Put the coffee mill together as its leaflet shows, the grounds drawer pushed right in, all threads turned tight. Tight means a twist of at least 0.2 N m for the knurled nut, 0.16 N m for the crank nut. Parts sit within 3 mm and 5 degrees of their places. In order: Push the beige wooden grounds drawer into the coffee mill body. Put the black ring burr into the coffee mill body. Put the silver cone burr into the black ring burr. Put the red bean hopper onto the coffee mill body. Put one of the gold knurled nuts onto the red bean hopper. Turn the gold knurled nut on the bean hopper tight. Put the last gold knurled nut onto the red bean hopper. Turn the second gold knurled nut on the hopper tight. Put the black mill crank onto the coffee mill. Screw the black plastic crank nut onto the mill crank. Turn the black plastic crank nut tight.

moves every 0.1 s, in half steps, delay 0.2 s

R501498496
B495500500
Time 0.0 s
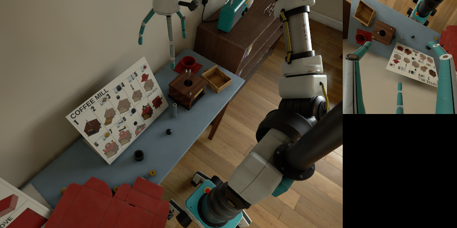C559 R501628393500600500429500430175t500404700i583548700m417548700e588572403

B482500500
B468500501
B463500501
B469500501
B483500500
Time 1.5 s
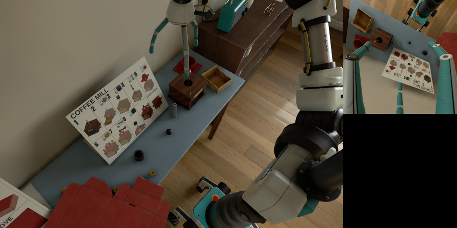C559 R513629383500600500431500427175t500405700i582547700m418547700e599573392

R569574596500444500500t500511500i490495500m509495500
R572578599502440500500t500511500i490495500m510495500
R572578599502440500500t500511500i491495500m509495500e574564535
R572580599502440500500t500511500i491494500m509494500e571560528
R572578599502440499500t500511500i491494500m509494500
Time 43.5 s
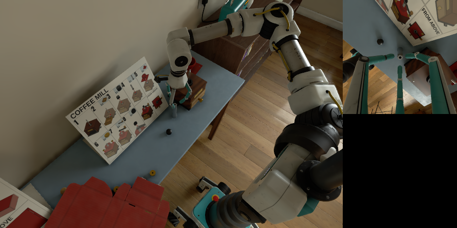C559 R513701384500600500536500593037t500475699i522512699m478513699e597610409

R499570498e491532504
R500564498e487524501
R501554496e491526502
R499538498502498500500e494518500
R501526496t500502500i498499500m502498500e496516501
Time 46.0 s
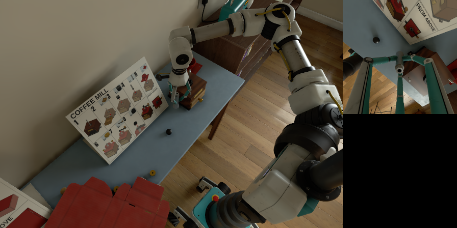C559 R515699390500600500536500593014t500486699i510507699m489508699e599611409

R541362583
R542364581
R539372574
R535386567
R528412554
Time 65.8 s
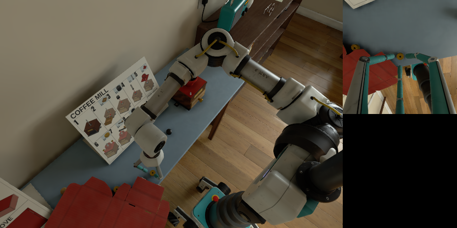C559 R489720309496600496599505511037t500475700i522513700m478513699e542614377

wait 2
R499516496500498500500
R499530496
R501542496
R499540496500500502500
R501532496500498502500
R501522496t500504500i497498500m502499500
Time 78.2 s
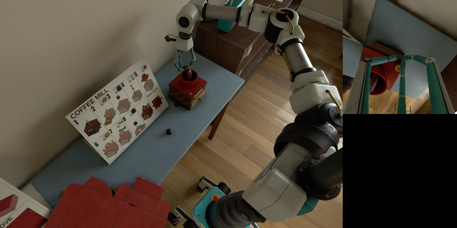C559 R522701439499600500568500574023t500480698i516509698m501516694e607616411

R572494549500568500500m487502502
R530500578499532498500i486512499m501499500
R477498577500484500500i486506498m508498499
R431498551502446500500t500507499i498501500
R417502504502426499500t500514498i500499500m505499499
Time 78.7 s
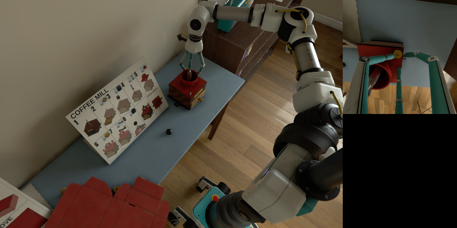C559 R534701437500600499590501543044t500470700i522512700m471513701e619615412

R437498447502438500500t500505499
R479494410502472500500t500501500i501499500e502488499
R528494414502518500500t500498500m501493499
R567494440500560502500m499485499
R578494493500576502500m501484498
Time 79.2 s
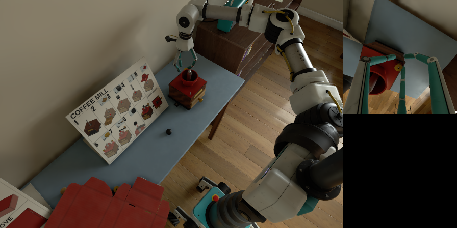C559 R523702438500600500568500574038t500479699i520511700m483528700e607616411

R568498550498568500500m500497500
R532500578499530498500i486511499
R480498578499484498500i484508498m500502501
R434498549502444500500t500507499i497501499e418512500
R417502502500426498500t500513498i501500500e415506495
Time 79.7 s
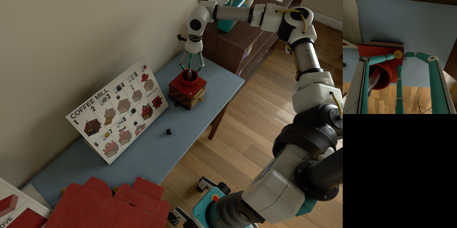C559 R533701437499600499590501543038t500470700i522511700m480511699e619615412

R437498447502438500500e452496496
R479496410502474500500t500501500
R527496416501520502500t500499500m500493499
R569496441500560502500t500498500m498486499
R578494493500576502500m500482498
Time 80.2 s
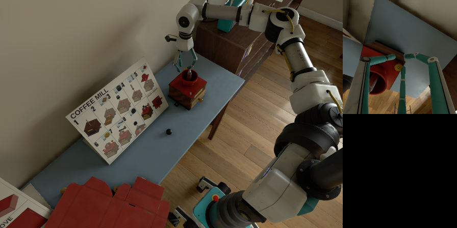C559 R523702437500600500568500573040t500478699i520512699m484531700e610615412

R568498548498566500500m500496500
R532500578499530498500i485510499m499499500
R478498577499482498500i486504498
R431498551502446499500i498500500
R417502502502426499500t500514498e414506497
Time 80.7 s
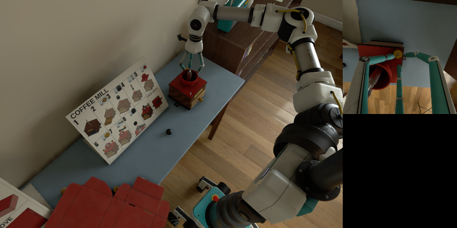C559 R534701437499600499590501543038t500471700i522512699m480510699e619615412

R438498445502438500500t500505499e452496496
R481494411502472500500t500501500i501500500e502486499
R527494416500520502500t500498500m501493500
R569496441500560502500m499485500
R578492495500576502500m501484499
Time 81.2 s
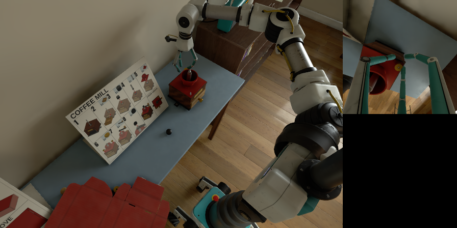C559 R523701438500600500568500574038t500478699i519512699m484528699e607615411

R568498548498566500500m500496500
R532500578499530498500i486511499m498499500
R479498575499484498500i486506498
R449498547502460499500t500507499i498500500
R463502493t500513498m500501500
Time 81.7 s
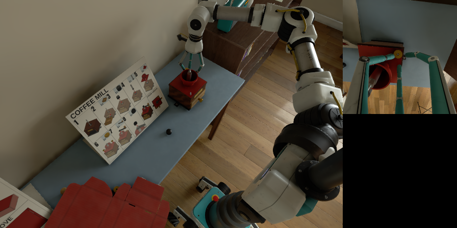C559 R533701439499600499590501544040t500466701i520512699m480511699e616616412

R487498453502484500500i502499501
R503492455t500501500
Rt500499500
R500498492
hold
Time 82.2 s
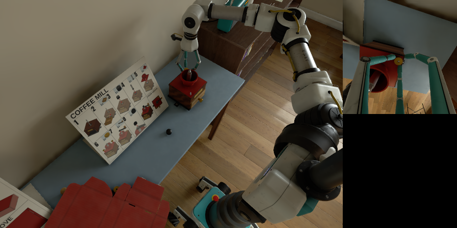C559 R528701438500600500581500559033t500478699i520512700m480512699e613616412

Rt500499500
hold
R499498498
R481498501500484500500
R453498507500458500500e447504497
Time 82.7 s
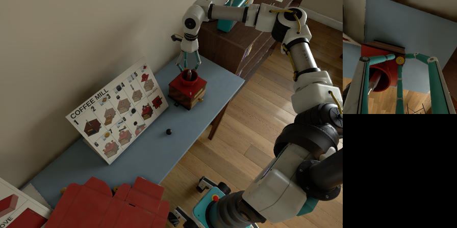C559 R528701438500600500581500559034t500477699i521512700m480512699e613616412

R449498489500454500500
R476498455502478500500
R525498440502520500500m512493498
R570496458501560502500m514492497
R586496503500574502500m504498499
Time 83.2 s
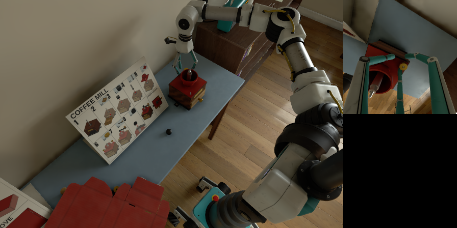C559 R522701435500600500568500573038t500476699i521512700m474515700e607615411

R570498551498566500500m499498500
R530502578499530498500i492511500m498500501
R482500580499482498500i488515500m498501501e446512501
R434498549502444499500t500506499i497503499e416508497
R417500502502424499500t500513498e412504496
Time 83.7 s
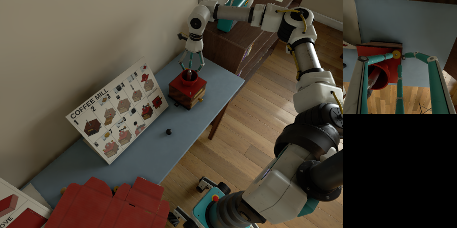C559 R533701439499600499590501544040t500466701i522510700m481511699e619616412

R435498446502438500500i500501500
R477494412502474500500t500501500
R525494416502520500500t500499500m500493499
R569496441500560500500m498485499
R578494493500574502500m500482498
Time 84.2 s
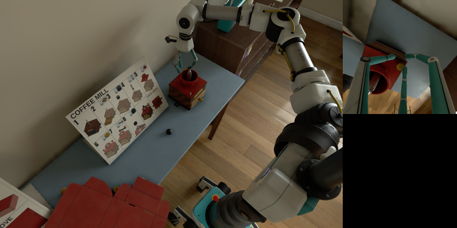C559 R524702435500600500570500571039t500478699i520512699m479526701e609615411

R568498550498566500500m500496500
R532500578499530498500i485511499m499499500
R478500577498482500500i486505498e446510501
R433500551502440500500i497500500
R417502502502412499500t500513498i501500500
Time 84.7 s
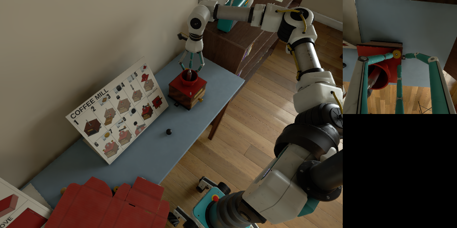C559 R533701439499600499590501544040t500467701i520512699m480511699e618615412

R437496447502420500500
R479494410t500500501
R527494416501498502500t500498500
R569496441500542500500t500498500m498483500
R578494493500562500500m502480499
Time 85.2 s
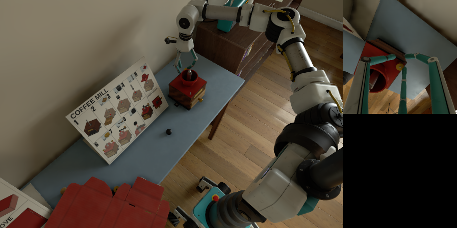C559 R524702435500600500561500579041t500477700i520512699m479527700e610615412

R566498550498558500500i497500500m501497500
R536500577499526498500t500505499i490507500m500501500e501508502
R488500580498488500500i485511499e452512500
R436498548500456500500i496502499e414508499
R412502505502442500500t500513498i500500499
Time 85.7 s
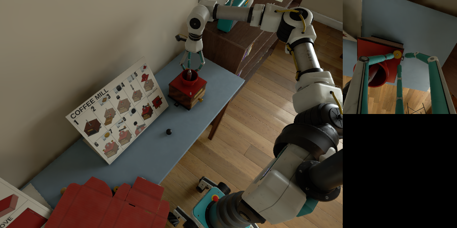C559 R533701439500600499581501559039t500468701i521512700m480510699e618615412

R435500448t500509498i502499500
R477494410504494501500t500501500
R530494413502540500500
R571496440500580500500t500498501m496483500
R579492489498592501500m496476499
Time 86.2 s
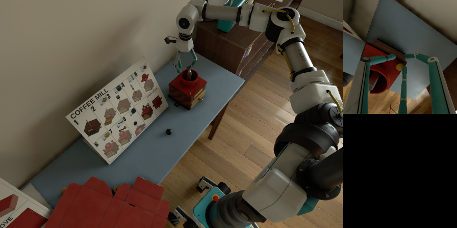C559 R523702437500600501564500576040t500478699i520512699m487532699e607616411

R570498551498578500500m500496500
R531500580499532498500i485511500e502506499
R487502583500478498500i487523502m500501500
R435500552502432500500i497505500m500502500
R414502505502408499500t500513497i501501500
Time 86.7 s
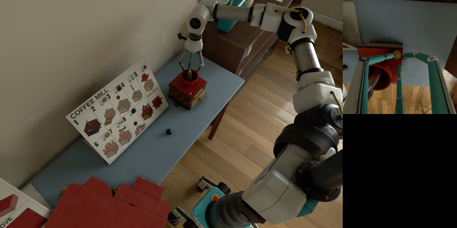C559 R533701438499600499591501542039t500467701i520511699m479510700e618615412

R433500446502418500500i502499500
R480494408t500501500
R530494413501498502500t500499500m501493499
R571494440500544500500m498482499
R579494489498564500500t500499500m498477499e578496501
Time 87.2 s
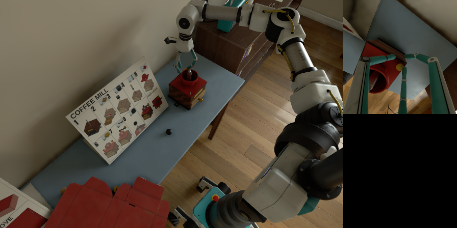C559 R523702437500600501560500580040t500478699i520512699m484531700e607616411

R568496550498560500500i498501500m501496500e551502503
R538498578499528498500i491508500m500501500e506508500
R493500587500488500500t500505499i492520502e454516503
R449502555500458500500t500501500i494524503e419514500
R418506506502442500500t500510498i500504500
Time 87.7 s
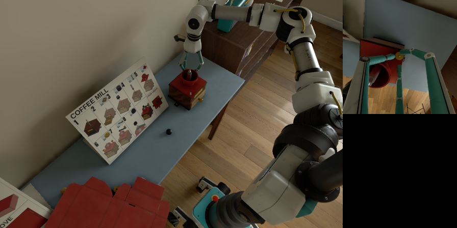C559 R532700439500600500580500559035t500472700i521504699m480510699e618615412

R435504448t500507499i502499500
R476494407502496500500t500501500
R528492412502542500500t500499501
R571494440500582500500m497482500
R581494491500592500500m498479499
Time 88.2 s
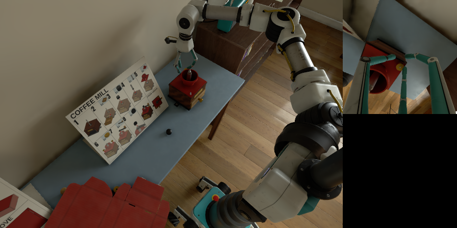C559 R524702435500600500568500574040t500478699i520512699m481528700e610615412

R570496551498576500500t500499500m500496500e554502499
R536500563499532498500i488510500m499496500
R491500535499480498500i487518501m500501500
R458500504500452500500t500505499i496505500m500502500
R460502496502460499500t500508498i499503500
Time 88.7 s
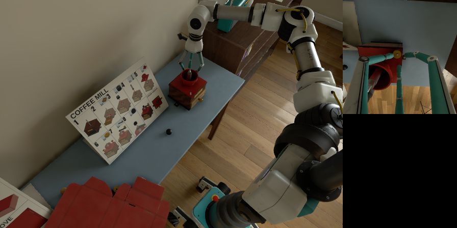C559 R533701438499600499590501544037t500470701i521509699m479509699e617614412

Rt500505499
Rt500501500i501499500
Rt500499500
hold
R499496496t500499500
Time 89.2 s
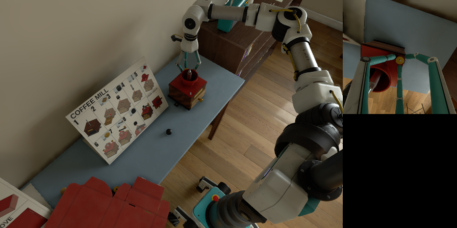C559 R528701438500600500580500559033t500478699i520512699m479511699e613615412

hold
R501496496500486500500t500502499i497498499m503499499
R500498498500462500500t500506499i492495498m509495498
R500500498500454500500t500504500i496498500m504498500
R501498496500466500500i498499501m502499501
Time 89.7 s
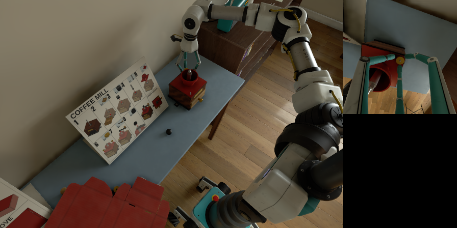C559 R528701438500600500578500563031t500478699i519511699m481511699e613615412

R499498496t500502501i503502501m498502501
Rt500503499i495497498m506497498
Rt500515495i481489492m520489492
Rt500525489i466480484m534481484
Rt500521492i472484487m529483487
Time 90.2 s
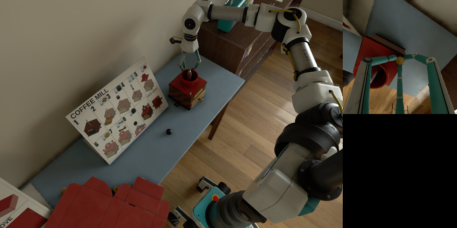C559 R528702438500600500565500576022t500483699i515509699m484509699e613616412

Ri473484488
hold
R499496498500502500500t500519493
R499496498500508500500i474483488m527482488
R499496496500518500500
R499496496500526502500t500521493i472482487m528481487
R499496496500532502500t500524491i468481484m532478484
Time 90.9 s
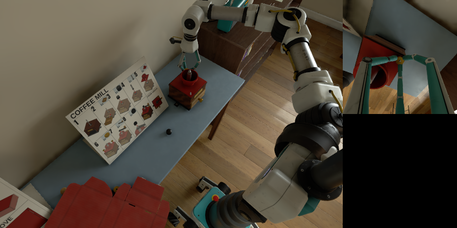C559 R528702438500600500568500573018t500485698i513508698m486509699e612616412

R499496498500534500500t500527489i463480481m534475481
R499496498500536500500t500528488i462480480m534474480
R499496498500538500500t500527489i461482481m531473482e498494500
R499496498500538500500i461483481m529472482
R498496500500532500500i461485482m527470483
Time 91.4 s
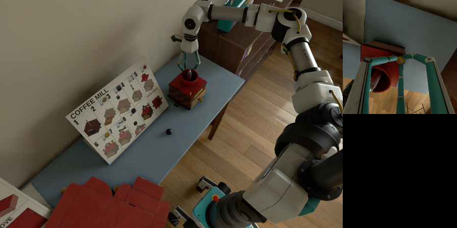C559 R528702437500600500582500557018t500485698i515505698m489512698e613616412

hold
R498496500t500525490i460487482m526470483
Rm530480484
Rt500523491i461487482m530482485
hold
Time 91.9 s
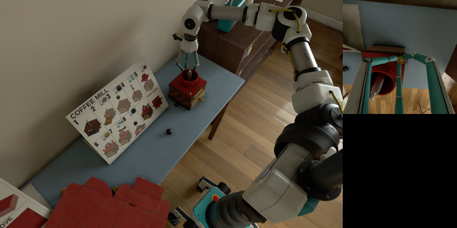C559 R528702437500600499590500543017t500486697i516506699m486503698e612614412

Ri462487483m530484485
R500496500502508500500t500522492m530484486
R500496500502512500500i463487483m530485486
hold
R500496500500508500500
Rt501520493i463488484m528485487
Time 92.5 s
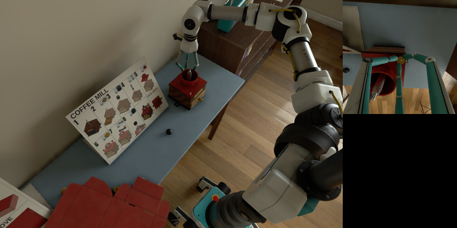C559 R528702437500600500592500540017t500487697i516506699m486505698e612614412

hold
Rt501519493i463489484m528485487
Rt501518493m527486487
R501496502500496502500t500509497i481494494m514493495
R501496502500486502500t500500501i500500501m500499500
R501496502502484500500t500499500i501500500m499500500
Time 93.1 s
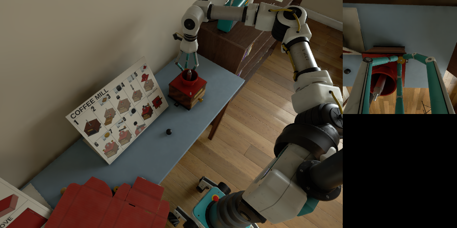C559 R528702437500600500592500539018t500487697i517507699m487506698e612614412

R500496500502488500500t500499500i501501500m499501500
R500498500t500499499i502501499m500501499
Rt500498500i502502500m499502500
Rt500494500i503503500m496504500
Rt500492501m495506500
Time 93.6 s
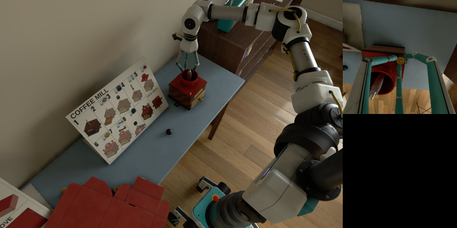C559 R528701437500600500589500546024t500484698i519508699m483507699e613614412

R501492496t500494501i501503500m496504500
R501466496m499502500
R501432494m500500501
R509394490
R519370480
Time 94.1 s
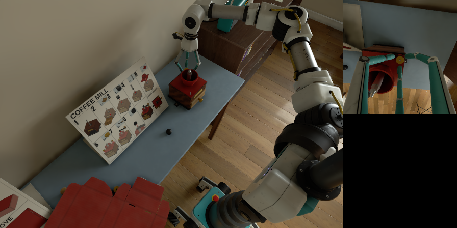C559 R528697438499600500589501546036t500476699i521512699m478512699e613613411

R542362463e547446487
R563364446
R573378440
R570394441
R557416453
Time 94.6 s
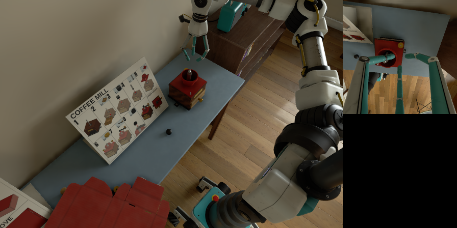C559 R537670430499600501589501546036t500476699i521512699m478512700e624602408

R540438463
R522462477
R509482488
R503494495
hold
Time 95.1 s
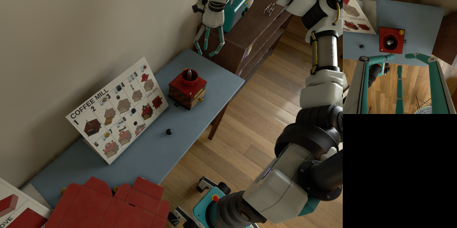C559 R545658424499600500589501546036t500476699i521512699m478512700e632600407

hold
Rt500506502i499500502m502499501
Rt500530503i495499505m499500507
Rt500561497i486497510m514492511
Rt500584479i479494511m520488510
Rt500568474i479494507m519488505
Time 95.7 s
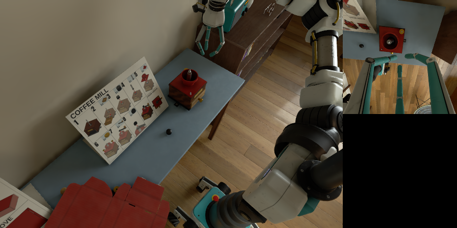C559 R546658424500600500589500546021t500506703i517512705m479512707e632599406

Rt500538480
Rm507495499
Rt500499501i498498499m504499499
Rt500483511i499496490m507499490
Rt500455521i506496466m501503467
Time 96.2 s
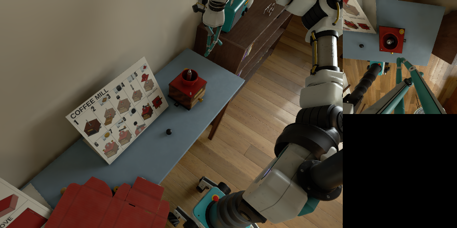C559 R546658424500600500589500546044t500574678i498508713m498497712e632599406

Rt500439519i513500442m492509445
Rt500451511i512501445m482514451
Rt500469503i513503467m482514474
Rt500471509m494510487
Rt500490501i504502496m496504494
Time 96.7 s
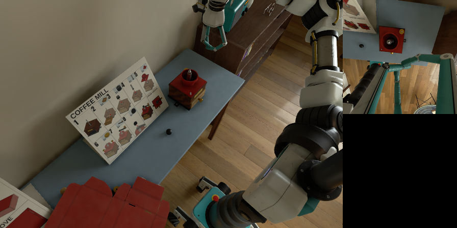C559 R546658424500600500589500546014t500519696i509505654m489500658e632599406

Rm498502495
B500503500
B501512500
B502526500
B503539499
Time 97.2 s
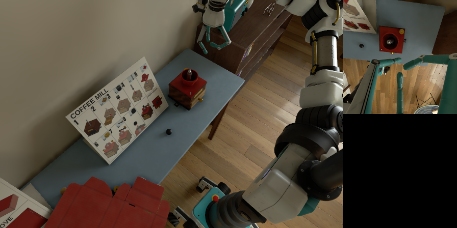C559 R546658424499600500589501546008t500500700i513508646m487508646e632599406

B504551499
B505559500
B506563500
B506564499
B505562499
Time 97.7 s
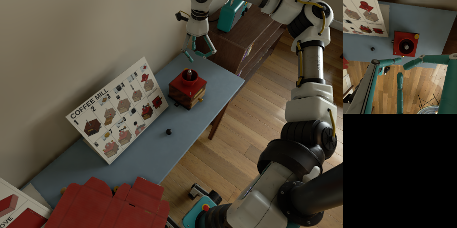C559 R523658405500600500589500546008t500500700i513508646m487508645e609599388

B504557500
B504550500
B504540500
B503528500
B501515500
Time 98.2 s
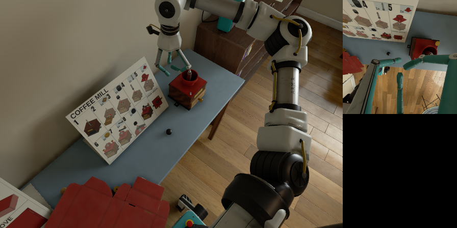C559 R501658386500600500589500546008t500500700i513508646m487508645e589600370

hold
hold
hold
hold
hold
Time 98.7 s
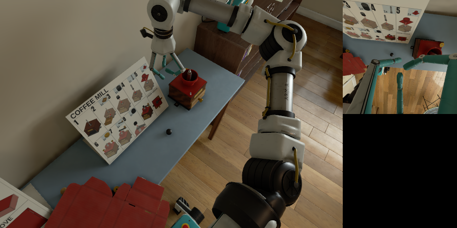C559 R500658385499600500589500545008t500500700i513508646m487508645e587600367

hold
hold
hold
hold
hold
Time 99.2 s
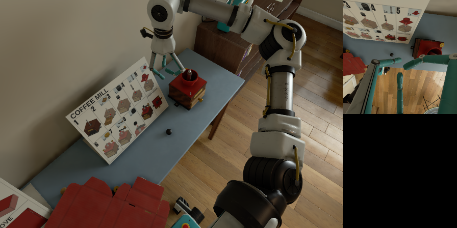C559 R499658385500600500589500546008t500500700i513508646m487508645e586599367

R488508474500508500500
R476522449500516500500
R459540416500528500500
R448550394500536500500
R440556378500540500500e453496505
R437560373500542500500e439492503
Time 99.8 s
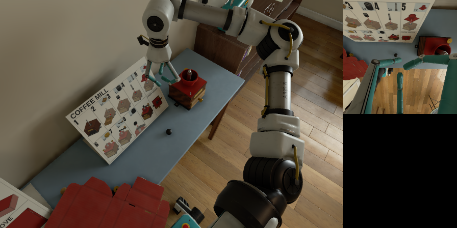C559 R494664374500600500594500533008t500500700i513508646m487508645e582600368

R438560371500542500500e434492502
R438560371500544502500e426494500
R439562373498544501500e416498497
R439562373498544501500e407496493
R439562373498542500500
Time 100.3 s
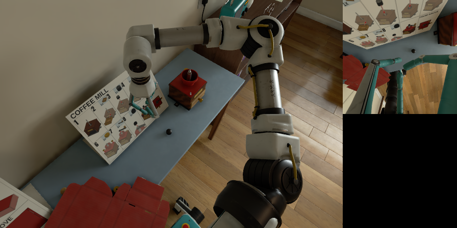C559 R482676350500600501600500505008t500500700i513508646m487508645e570597368

R437562373500542502500
R438562371500542502500
R437562373500544502500e381504466
R439562373500544500500e380504459
R441562376500542500500e378510451
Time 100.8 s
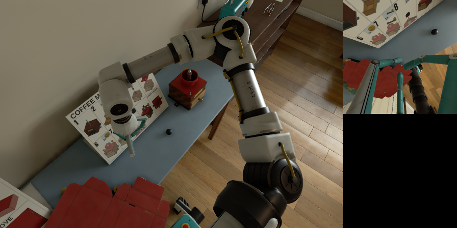C559 R468690323500600501597500474008t500500700i513508646m487508645e546596365

R446566385500536502500e392520454
R453572401500528502500e402528455
R462578420500518502500
R469580434500512502500
R477570451
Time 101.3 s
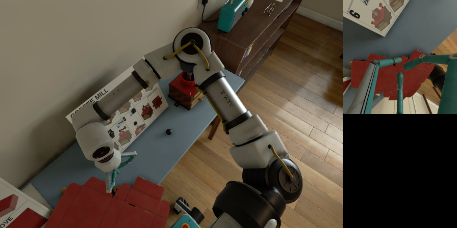C559 R456706298501600501586500448008t500500700i513508646m487508645e516600352

R484556467
R491534479
hold
hold
hold
